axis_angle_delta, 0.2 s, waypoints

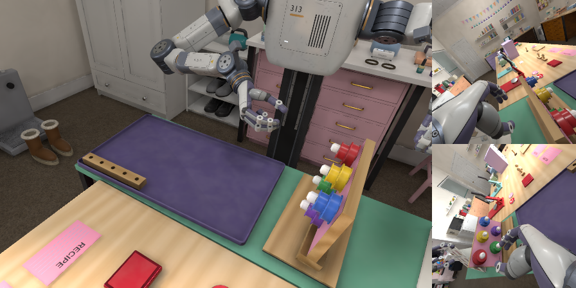R 467 22 174, 10 99 -8, 90 -13 -42, 31, tips 15 24 124, 24 70 125, 6 70 125, -9 40 66, -21 39 60. L 543 302 249, 28 -16 -95, -96 4 -29, 46, tips 15 -16 124, 23 -77 125, 7 -77 125, -10 -40 66, -21 -39 59. Base. Camera 1086 122 535, -73 -31 -60, -43 90 6

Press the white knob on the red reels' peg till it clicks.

done
